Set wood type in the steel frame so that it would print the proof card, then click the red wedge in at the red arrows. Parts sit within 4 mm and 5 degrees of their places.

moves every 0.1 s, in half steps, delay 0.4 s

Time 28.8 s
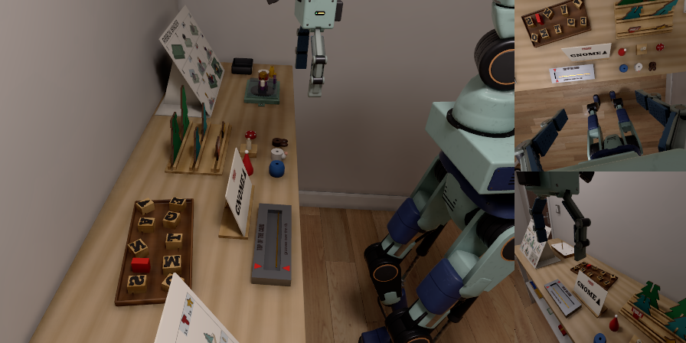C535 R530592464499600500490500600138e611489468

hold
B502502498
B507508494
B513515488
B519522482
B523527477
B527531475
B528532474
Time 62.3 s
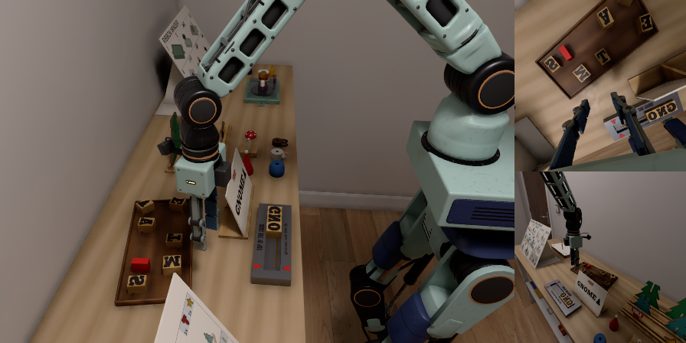C535 R474649409501600501516499599050e537522431

R492534496
R498520500
hold
hold
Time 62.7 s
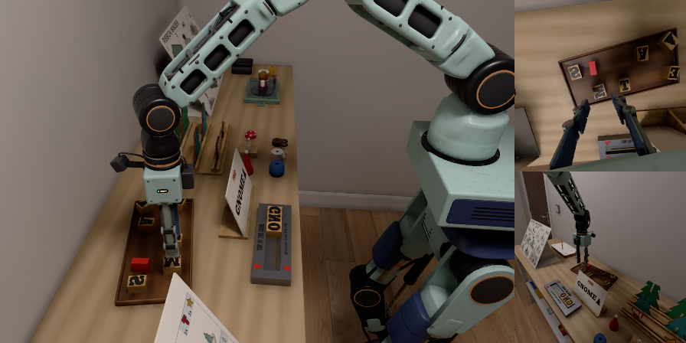C535 R463653407501600500488500599050e530531432

R502500500
hold
hold
hold
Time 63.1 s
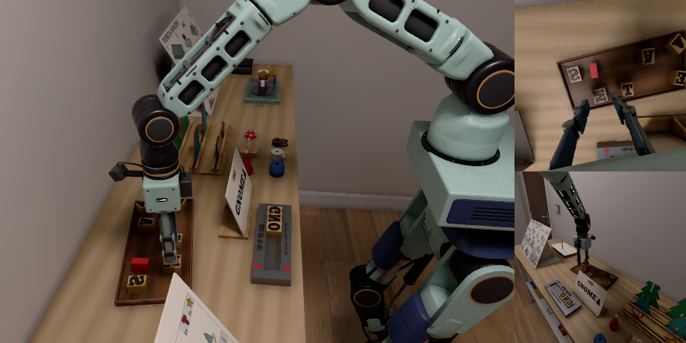C535 R462657407500600500487500599050e528534432

R498510498
R498520498
R498530498
R498532500
R498530500
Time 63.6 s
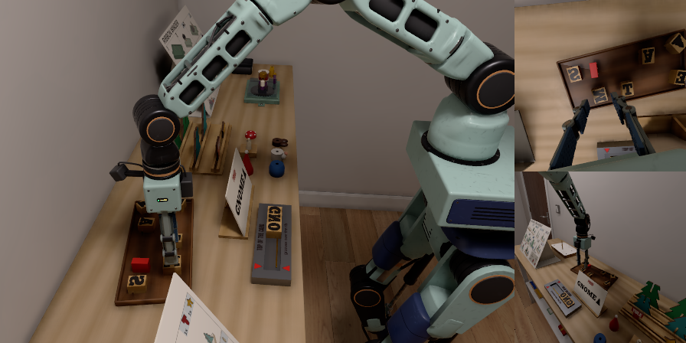C535 R462657407500600500487500599050e529534431

R500522500498500500460
R500512498498500500460
R500504500500500500460
R500500500500500500462
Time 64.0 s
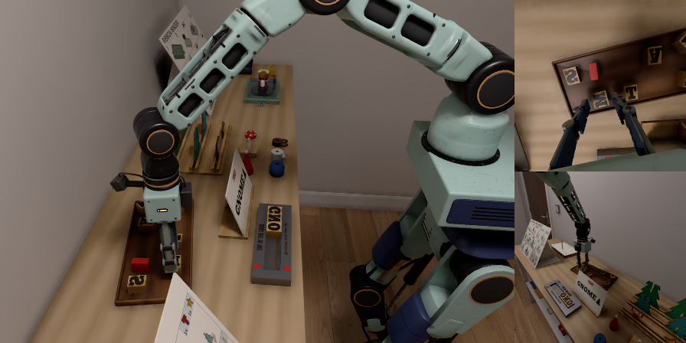C535 R462664407500600500487500599050e527538431

hold
R500500500
R500496498
R500482500
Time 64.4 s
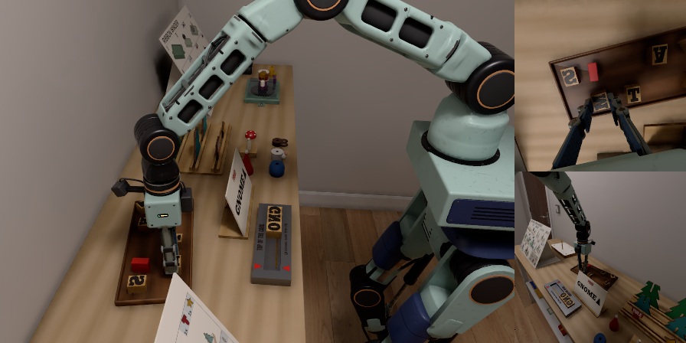C535 R462666407500600500487500599033e526540431

R500462500
R504434500500506500500
R512416502502516500500
R526432503502536500500
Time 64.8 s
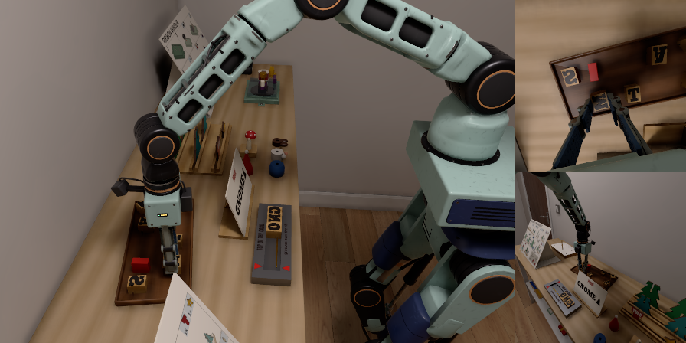C535 R462664407500600500487500599033e526539431

R542464502500558498500e532454495
R552486508500568498500e532458493
R559494514500570498500e534458491
R567498521500572498500
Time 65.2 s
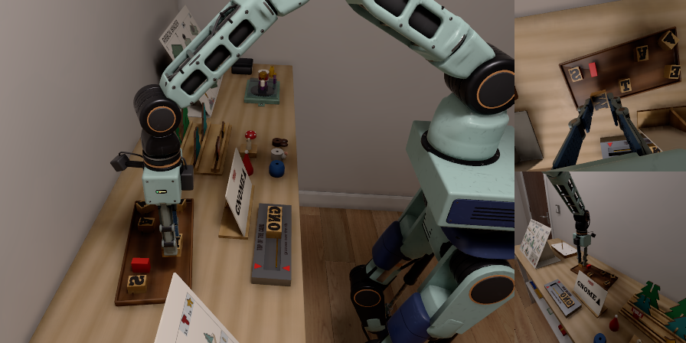C535 R464650407499600500496500600033e530531431

R573502525500570498500
R577504531500568500500
R579504533502568500500
R581504535502570498500
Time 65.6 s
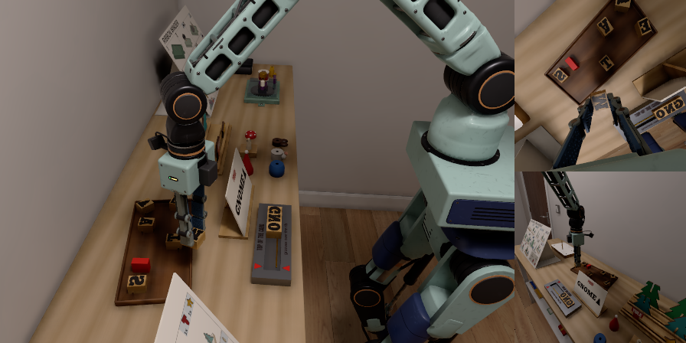C535 R476647409500600500546501589033e538520429

R584504537500570498500
R584504537500568498500
R581506535500566498500
R565518527502554498500
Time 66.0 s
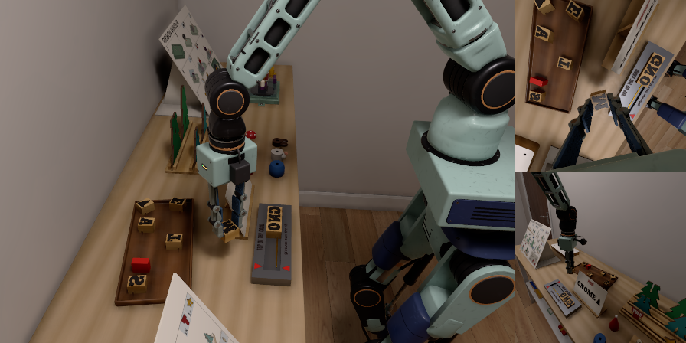C535 R495648416499600500588501548033e549509427

R547530520502538498500
R522536511500520498500
R508534504
R500520500
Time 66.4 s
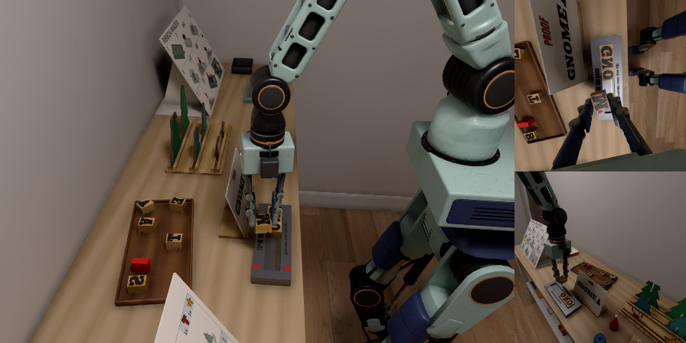C535 R510650423499600499600501506033e556504426

hold
R500500500
hold
hold
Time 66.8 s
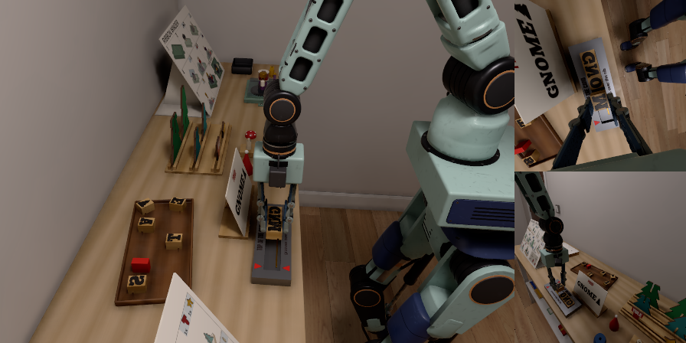C535 R515657425500600500600500493033e552507426

R500512500
R500524500
R498528500
R498524500
R500520498
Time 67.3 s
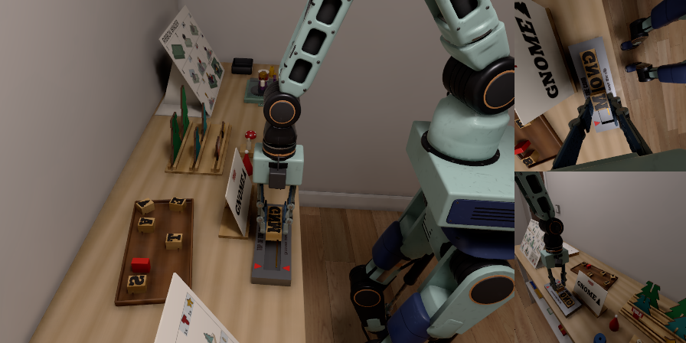C535 R515657425500600500600500493033e551508426

R502520500
R500520502
R500516504
R498514508
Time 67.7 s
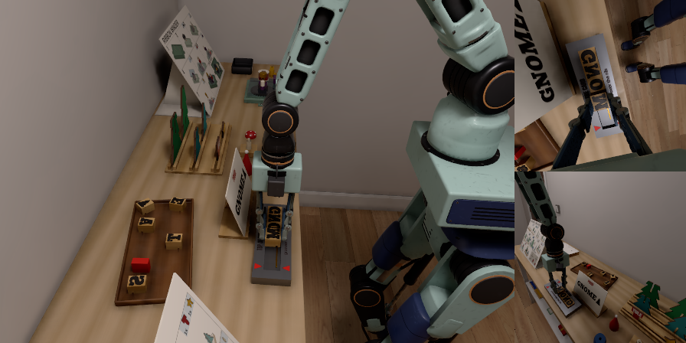C535 R514662425500600500600500493033e548510425

R498514510
hold
hold
R498506504
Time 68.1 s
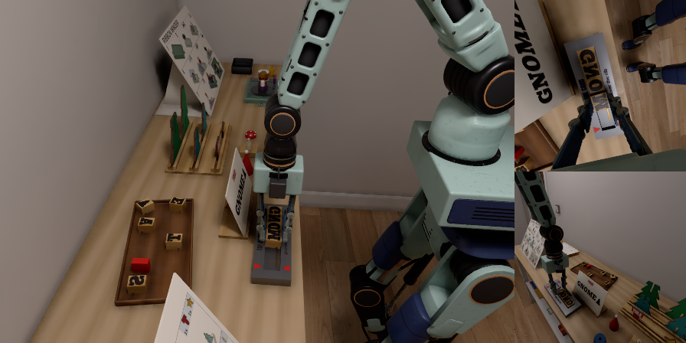C535 R515663425499600499600501494033e547511426

R498498500
R500488498
R500476496
R502474498
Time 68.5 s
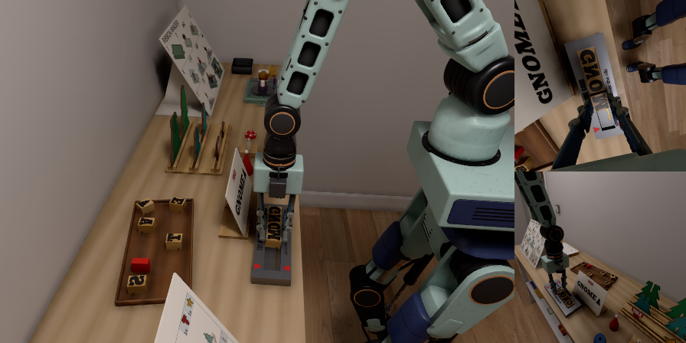C535 R515663425499600499600501494033e547511427

R500478500
R500488500
hold
hold
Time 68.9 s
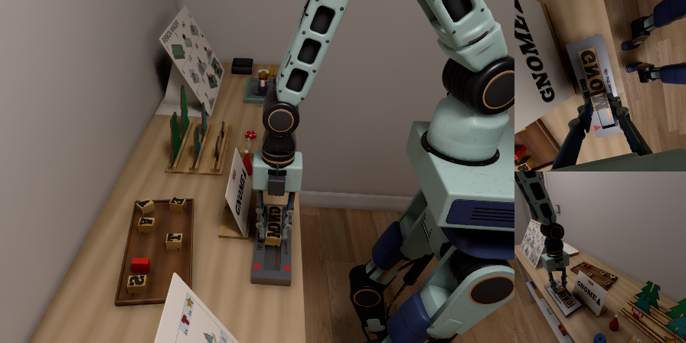C535 R515660425500600500600500493033e550509425

hold
hold
R498510500500496500500
R498520500500494500500
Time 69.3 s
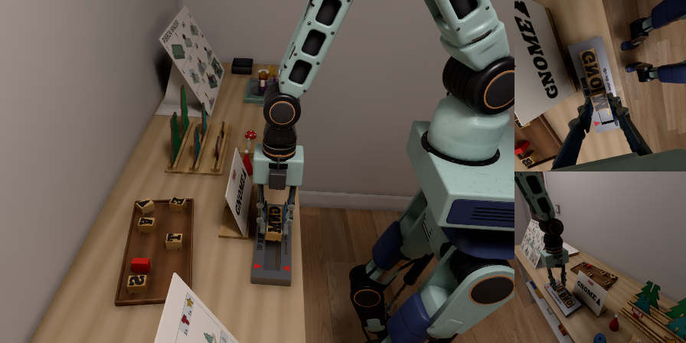C535 R515657425500600500600500493033e552507425

R500524500
R502524500
R500522498
R500520500
R500514502
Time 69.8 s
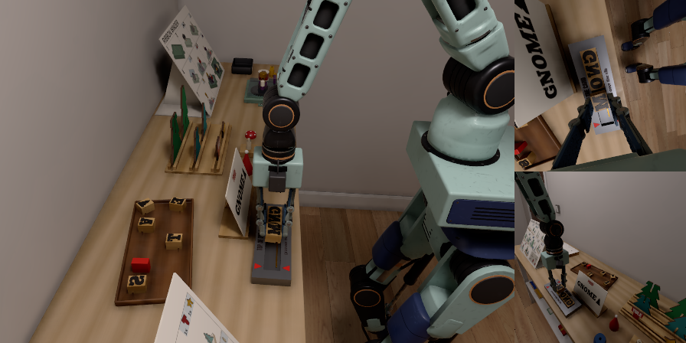C535 R515660425500600500600500496033e549510425

R498514504
R498514508
R498514510
hold
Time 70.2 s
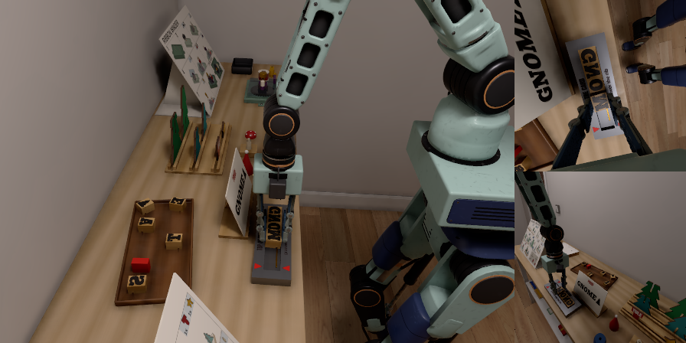C535 R515663425499600500600501496033e547511425

hold
R498514508502502498516
hold
hold
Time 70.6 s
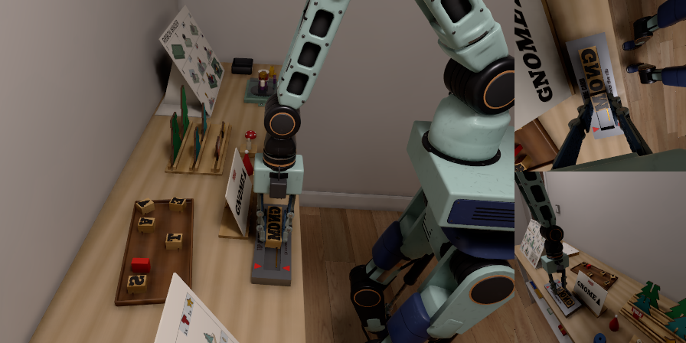C535 R515663425499600499600501497033e547511426

hold
hold
hold
R502490502
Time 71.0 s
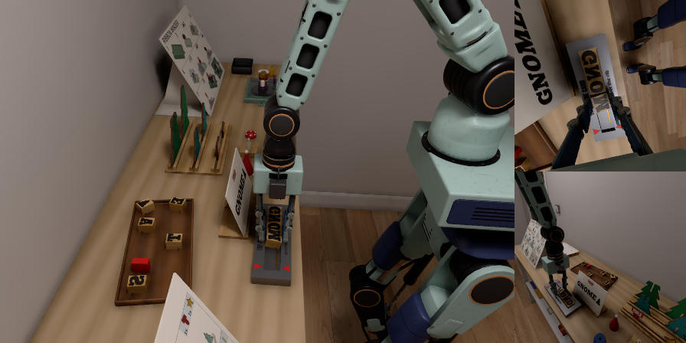C535 R514665426500600500600500496047e546512426

R502472500
R500446500
R498416500
R494398502e577442513
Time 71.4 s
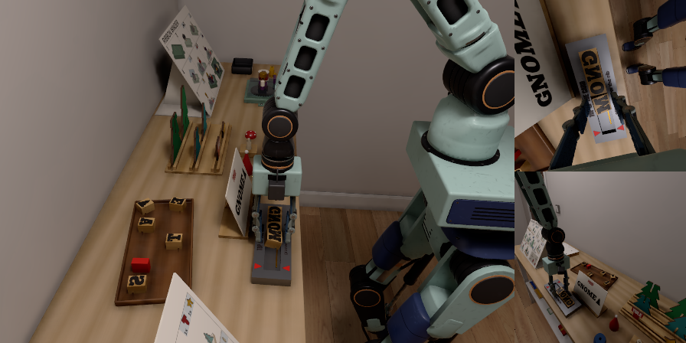C535 R515665426500600500600500496049e547512426

R486394507
R461408518500502500500
R427424529500506498500
R400446540502508498500
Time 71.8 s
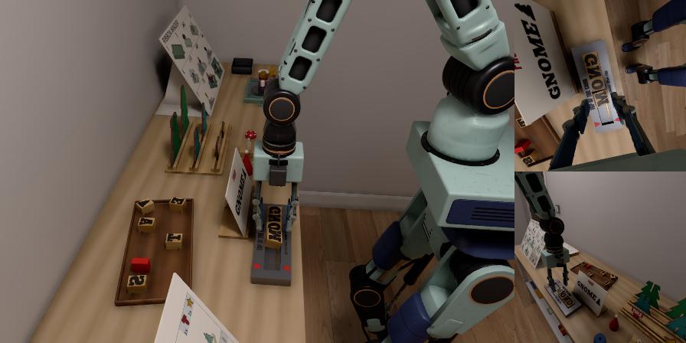C535 R514650426500600500600500496049e560501427

R386468545502510498500
R382486547500510500500
R380500551500510502500
R386522553500510502500
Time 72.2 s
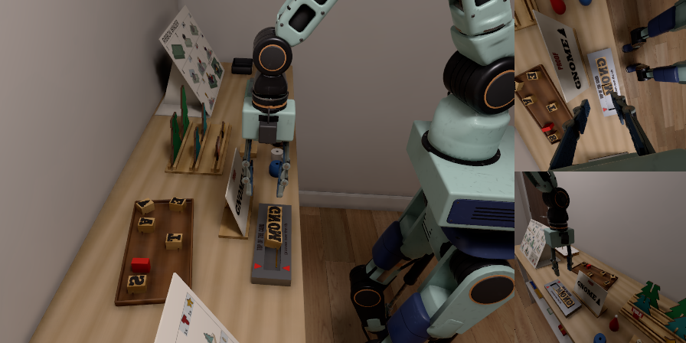C535 R506633430499600499600501494049e566497430

R396548554500508502500
R410572554500508502500
R426588549500508502500
R445588538
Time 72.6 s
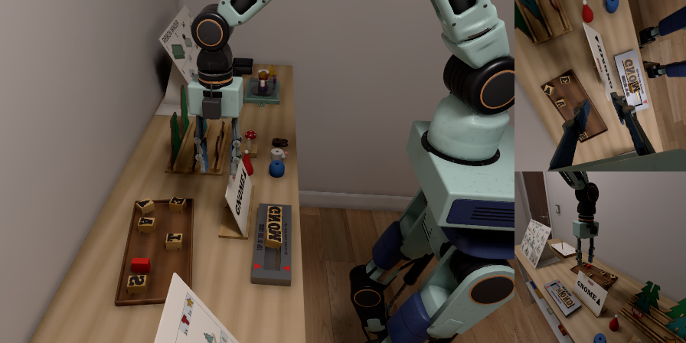C535 R478629442500600500599500485049e547510433

R467576525500504504500
R482556513
R492546504
R498532500
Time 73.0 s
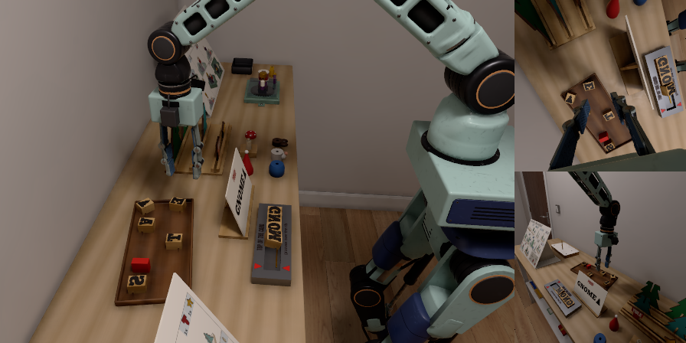C535 R462642452501600500598498480049e534525437

hold
R502502498
hold
hold
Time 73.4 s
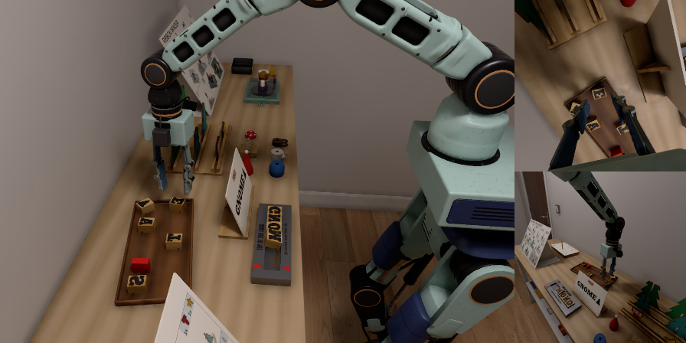C535 R457655455500600500598499479049e528535440

hold
hold
R498508502
R498518504
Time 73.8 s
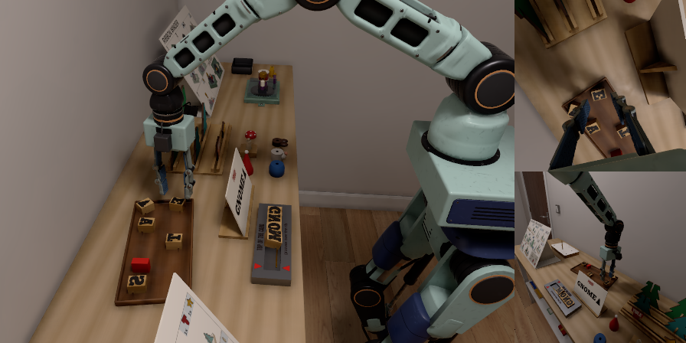C535 R457657455500600500598500479049e527536439

R498528502
R500532502500502500500
R500528500
R500522500500500500460
R500512500500500500460
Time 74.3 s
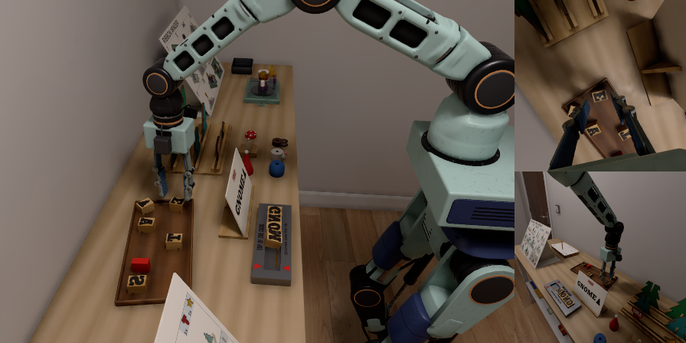C535 R457661456500600500598500479049e526538440

R498504500500500500460
R498498500500500500460
hold
hold
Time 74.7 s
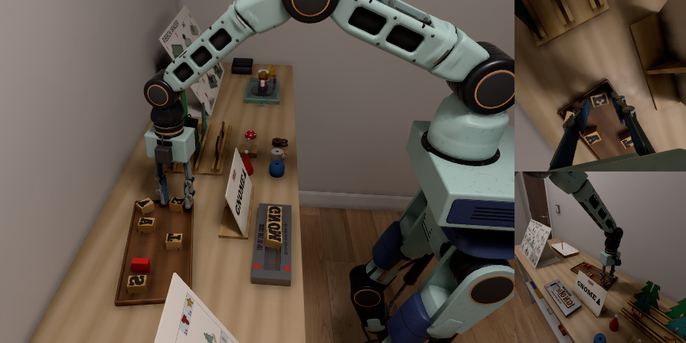C535 R457666456500600500598500478039e525541440

R502498500
R500484500
R500464500
R500434498
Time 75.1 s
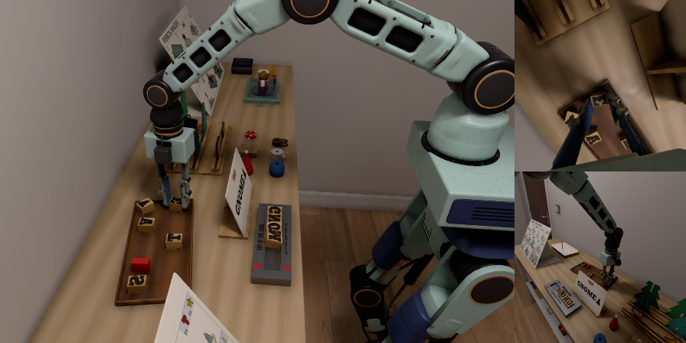C535 R457666456500600500598500478033e525541440

R504416488500498500500
R510426452500494500500
R519450413502490498500
R524468391502488498500e526464451
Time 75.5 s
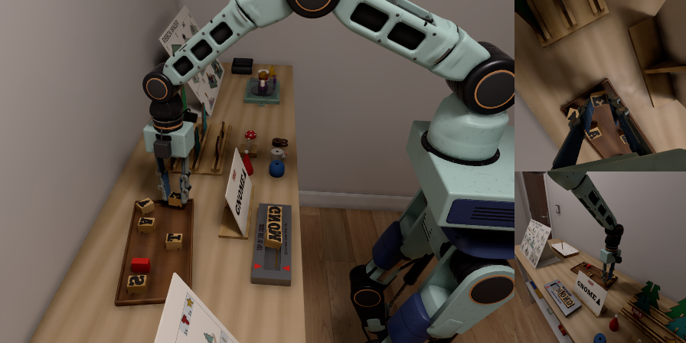C535 R457660456500600500598500478033e526539440

R533474385500488498500
R556484398500488498500
R579492413500490500500
R598502440498492500500
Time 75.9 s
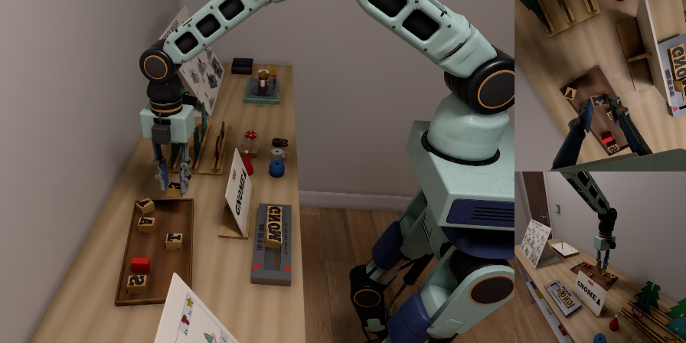C535 R460645439500600500599500484033e533526431

R611510466
R619518483
R620520491
R620520493
